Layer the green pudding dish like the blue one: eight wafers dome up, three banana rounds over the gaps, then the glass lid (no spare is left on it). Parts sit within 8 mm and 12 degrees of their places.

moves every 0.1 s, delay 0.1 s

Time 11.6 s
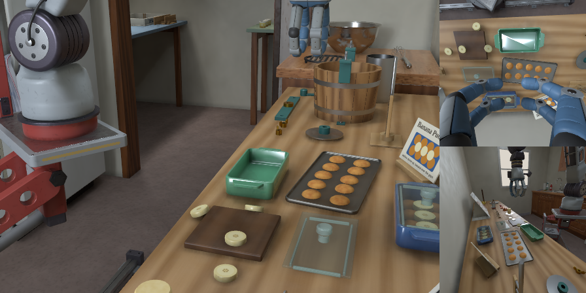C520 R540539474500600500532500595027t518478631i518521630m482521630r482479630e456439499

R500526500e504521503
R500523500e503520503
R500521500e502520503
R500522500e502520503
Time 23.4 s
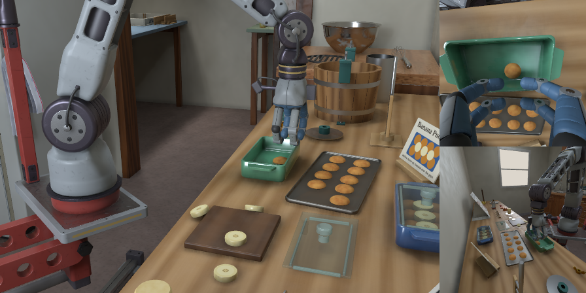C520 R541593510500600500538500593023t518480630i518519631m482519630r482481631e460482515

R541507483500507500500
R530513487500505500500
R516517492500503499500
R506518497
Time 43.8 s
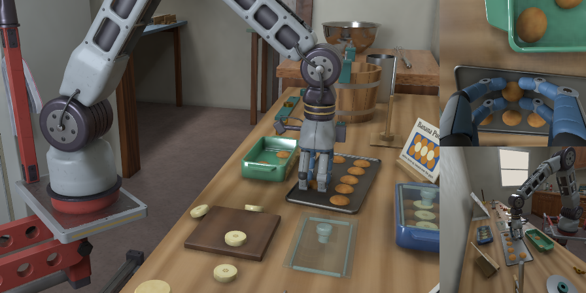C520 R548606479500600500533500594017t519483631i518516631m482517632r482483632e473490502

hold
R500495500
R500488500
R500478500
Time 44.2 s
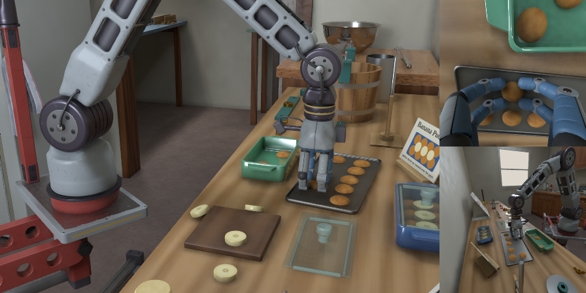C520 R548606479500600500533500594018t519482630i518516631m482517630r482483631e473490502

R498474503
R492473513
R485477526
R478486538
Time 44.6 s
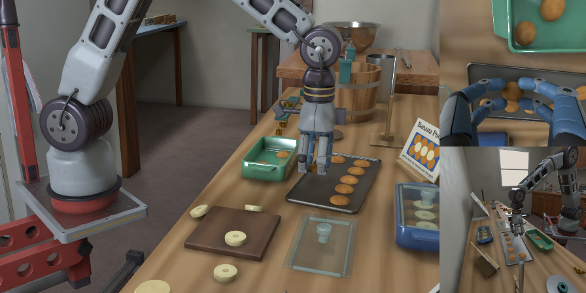C520 R547597481500600500533500594018t519482630i518516631m482517630r482483631e468486504

R474495545
R471500548
R471500547
R474500543
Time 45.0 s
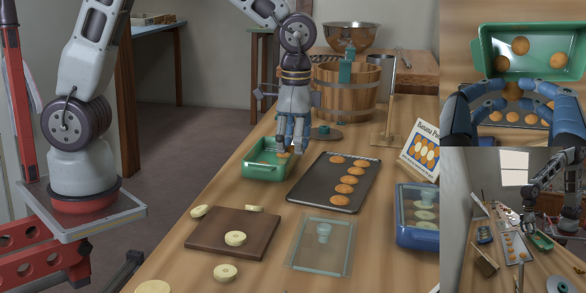C520 R537593498500600499533501594018t519482630i518516631m482517630r482483631e457481511

R478501538
R484504527
R490507515
R497506506
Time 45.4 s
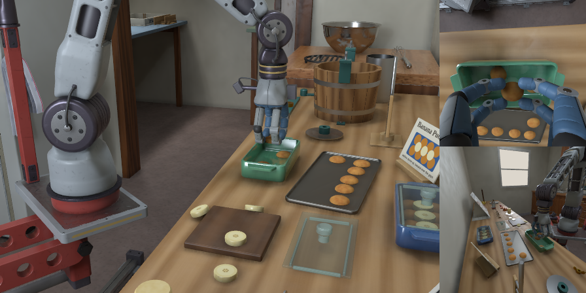C520 R528593513500600499533501594018t519482630i518516631m482517630r482483631e449478517

hold
R500500500
hold
hold
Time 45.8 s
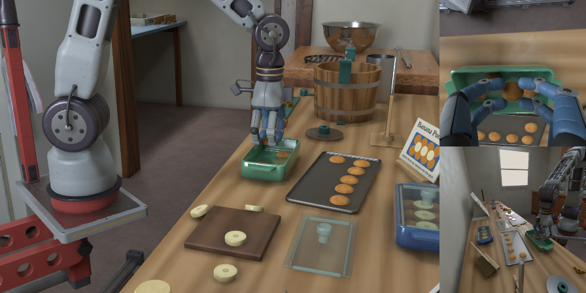C520 R527595515500600500533500594018t519482630i518516631m482517630r482483631e449478517

hold
R500509500
R499518501
R499522501
R499518501
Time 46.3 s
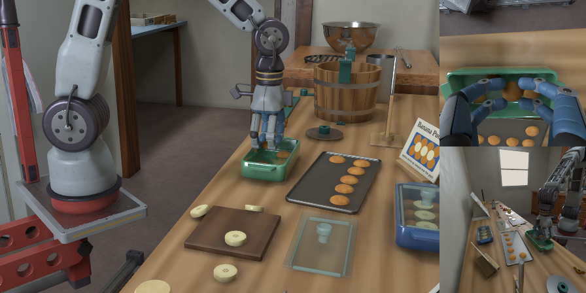C520 R526598515500600500533500594018t519482630i518516630m482517630r482483631e451478517

R499515500
R498512498
R497507492
R495503486
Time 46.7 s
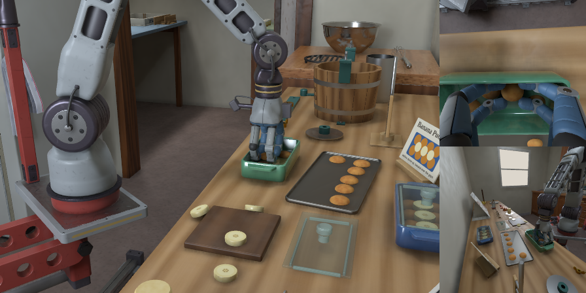C520 R526605515500600500533500594018t519482630i518516631m482516630r482483631e455480517

R494500483
R494500483m500499500r500502500
R494500484500501500500
R495500486r500501500
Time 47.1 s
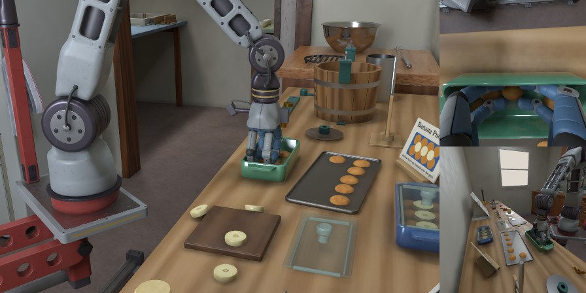C520 R524606509500600500533500594019t519482630i518517631m482516630r482484630e454479515

R497500491
R499500498
R502500506t500501499
R505500513
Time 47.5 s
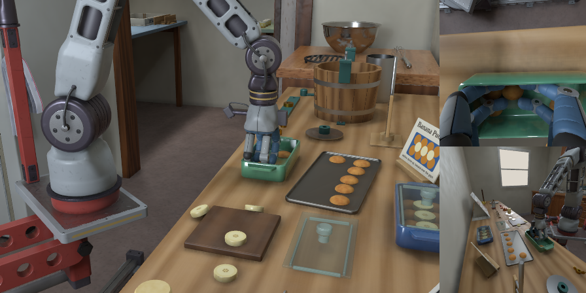C520 R522605505500600500534500594019t519482630i518517631m482516630r482484631e453479514

R507500519
R507500522
R507500520
R505501514
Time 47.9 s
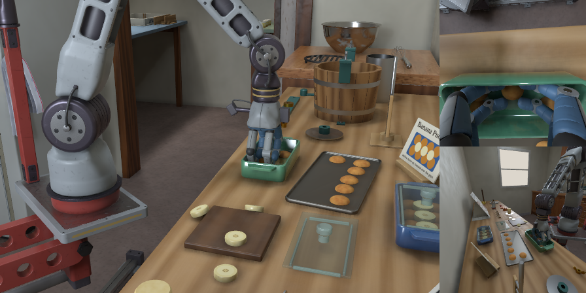C520 R525605512500600500534500594019t519482630i518517631m482516630r482484631e455479516

R502501508
hold
hold
hold
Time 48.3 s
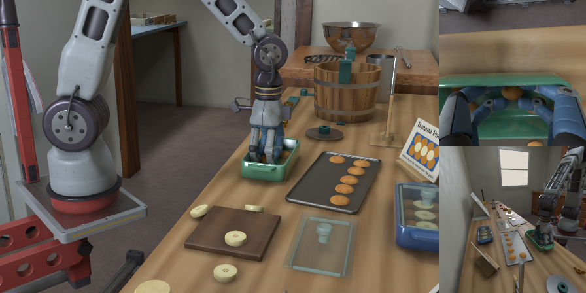C520 R526606515500600500534500594018t519482630i518517630m482516630r482484631e456480517

Ri500499500
Rt500500501i500499500m500499500r500501500
Rt500499500i500501500m500501500r500499500
hold
Rt500498500i500502500m500502500r500498500
Rt500498500i500502500m500502500r500498500
Ri500503500
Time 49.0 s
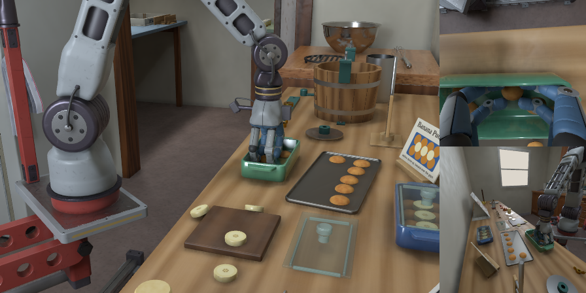C520 R526606515500600500534500594020t519481630i518517630m482516630r482483631e456480517

R500500500
Rt500499500
hold
Rt500499500
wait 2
R500492499
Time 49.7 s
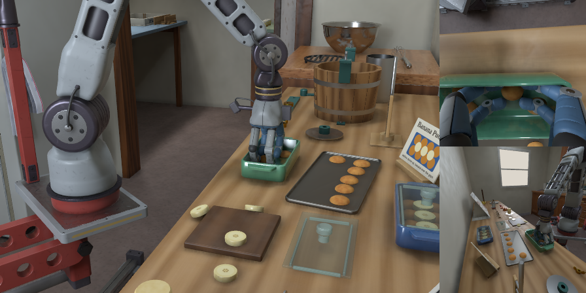C520 R526606515500600500534500594024t519480630i518520630m482518630r482481631e456480517

R501482499
R504471499
R510468499i500499500
R526476498t500501500m500501500r500499500
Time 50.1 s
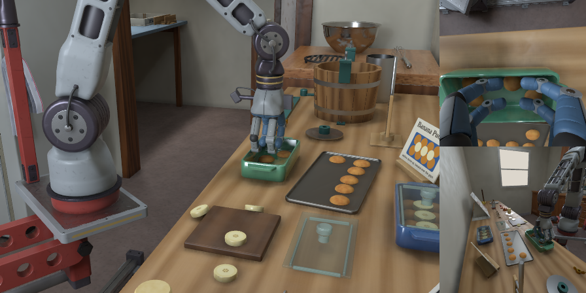C520 R527598515500600500534500594025t519479630i518520630m482518630r482481631e452479517

R542488498t500501501
R553498498m500501500
R554499497
R555501497i500501500
